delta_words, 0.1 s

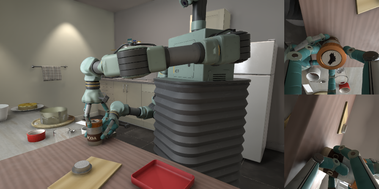R -181 316 731, -17 34 -92, -39 -89 -25, 57, tips 0 26 103, 9 8 148, -61 35 147. L -212 240 731, -1 100 0, -20 0 -98, 64, tips 0 39 146, 34 -20 146, -36 -20 146. Base. Camera 341, 0 16 99, 100 0 0

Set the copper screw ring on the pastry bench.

R near 1 tipaway 0 close 14t500500502i491501497m510494502 L up 1 away 1 ccw 31 close 15t500473491i466518485m535520484 B500500500
